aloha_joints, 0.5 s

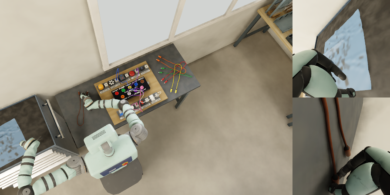R joints 68 18 -71 69 25 -71 42, 640 -24 831, 52 -51 -68, 70 71 0, 4, tips 13 28 104, 13 51 106, 5 36 63. L joints 62 122 -57 130 97 -90 98, 360 500 1061, -16 20 -97, -77 -64 0, 10, tips 13 -24 104, 13 -56 105, 5 -36 62. Torso joints 243. Base. Camera -149 -45 2694, 26 -22 -94, -48 -88 7
[1.089, 2.136, -1.003, 2.262, 1.692, -1.575, 1.711, 0.12, 0.013, -0.024, 0.104, 0.013, -0.056, 0.105, 0.005, -0.036, 0.062, 1.181, 0.320, -1.236, 1.200, 0.442, -1.237, 0.741, 0.04, 0.013, 0.028, 0.104, 0.013, 0.051, 0.106, 0.005, 0.036, 0.063, 0.243, 0.000, 0.000, 0.000]

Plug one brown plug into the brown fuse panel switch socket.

[1.090, 2.133, -1.002, 2.260, 1.693, -1.577, 1.711, 0.12, 0.013, -0.023, 0.104, 0.013, -0.056, 0.105, 0.005, -0.036, 0.063, 1.183, 0.320, -1.235, 1.197, 0.448, -1.236, 0.737, 0.00, 0.016, 0.050, 0.095, 0.018, 0.025, 0.094, 0.005, 0.036, 0.060, 0.243, 0.000, 0.000, 0.000]
